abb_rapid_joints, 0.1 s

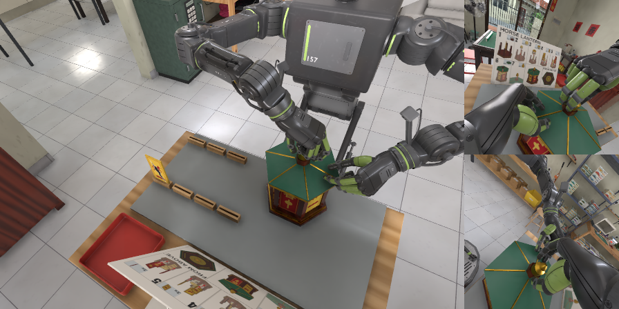R joints 97 20 -86 88 116 -63 -32, 442 60 226, -1 3 -100, -12 99 3, 38, tips 15 21 125, 23 73 126, 6 73 126, -10 40 66, -21 39 60. L joints 61 74 -71 125 76 -22 73, 443 133 186, -1 -85 -52, -100 1 1, 9, tips 16 -30 125, 15 -63 125, 6 -44 74, -10 -40 66, -21 -39 60. Torso joints 407. Base. Camera 876 152 732, -53 -37 -76, -50 86 -8
T_ROB_R: MoveAbsJ [96.7,20.4,-85.6,87.8,116.1,-63.2,-32.2], vmax, fine, tool0;
T_ROB_R: g_MoveTo 37.6;
T_ROB_R: Set_thumb [15.4,20.5,124.7];
T_ROB_R: Set_index [23.4,73.3,125.6];
T_ROB_R: Set_middle [6.3,72.9,125.8];
T_ROB_R: Set_ring [-9.9,40.4,65.8];
T_ROB_R: Set_little [-20.9,38.7,59.8];
T_ROB_L: MoveAbsJ [60.8,73.8,-71.2,124.9,75.6,-21.9,72.8], vmax, fine, tool0;
T_ROB_L: g_MoveTo 8.6;
T_ROB_L: Set_thumb [15.5,-29.8,124.8];
T_ROB_L: Set_index [15.2,-63.1,125.4];
T_ROB_L: Set_middle [6.4,-43.7,73.9];
T_ROB_L: Set_ring [-9.7,-40.3,65.7];
T_ROB_L: Set_little [-21.2,-39.2,59.8];
Set_torso [406.5];
Set_base [0.0,0.0,0.0];

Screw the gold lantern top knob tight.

T_ROB_R: MoveAbsJ [93.2,12.1,-81.0,72.4,124.4,-81.5,-62.1], vmax, fine, tool0;
T_ROB_R: g_MoveTo 37.8;
T_ROB_R: Set_thumb [15.3,20.6,124.7];
T_ROB_R: Set_index [24.0,73.9,125.6];
T_ROB_R: Set_middle [6.3,73.6,125.8];
T_ROB_R: Set_little [-20.6,38.6,59.8];
T_ROB_L: MoveAbsJ [60.5,73.7,-71.4,124.8,75.4,-21.6,72.7], vmax, fine, tool0;
T_ROB_L: Set_thumb [15.4,-29.9,124.8];
T_ROB_L: Set_index [14.9,-63.4,125.5];
T_ROB_L: Set_middle [6.3,-43.7,74.2];
T_ROB_L: Set_ring [-9.7,-40.3,65.9];
T_ROB_L: Set_little [-20.7,-39.3,59.2];
Set_torso [408.3];
Set_base [0.0,-0.1,0.0];
